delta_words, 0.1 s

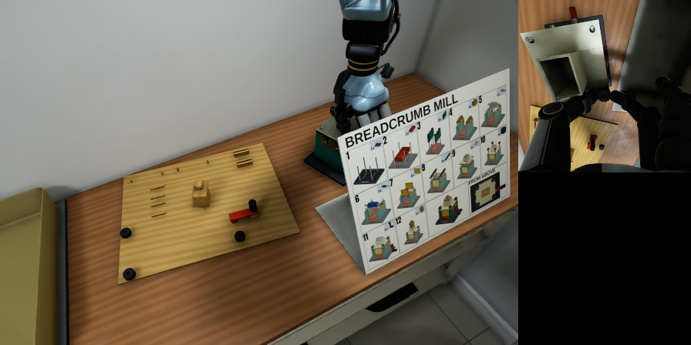R 194 507 563, 3 100 -4, 53 -5 -84, 19, tips 0 -23 175, 30 94 176, 0 19 177, -30 95 176. Base. Camera 653, -6 74 67, 100 8 0

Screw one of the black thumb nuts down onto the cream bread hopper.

R up 1 near 1 tipaway 0 open 1t500499500i500500500m500501500r500500500
